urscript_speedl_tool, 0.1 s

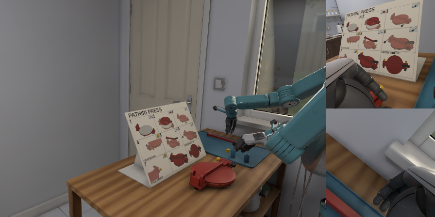R 420 398 1286, -8 99 8, 65 -1 76, 25, tips 15 27 124, 21 67 125, 4 66 125. L 374 381 950, -24 82 52, 97 18 18, 5, tips 15 -33 124, 16 -62 126, 6 -44 74. Base. Camera 466, 1 21 98, 100 -4 0

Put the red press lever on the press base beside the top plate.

speedl(in_tool([-0.005, 0.001, -0.001, 0.01, -0.02, 0.04]), a=5) # right
rq_move(190) # right
set_thumb([0.000, 0.000, 0.000]) # right
set_index([0.000, 0.000, 0.000]) # right
set_middle([0.000, 0.000, 0.000]) # right
speedl(in_tool([0.000, 0.000, 0.000, 0.00, 0.00, 0.00]), a=5) # left
rq_move(242) # left
set_thumb([0.000, 0.000, 0.000]) # left
set_index([0.000, 0.000, 0.000]) # left
set_middle([0.000, 0.000, 0.000]) # left
set_base([0.000, 0.000, 0.00])
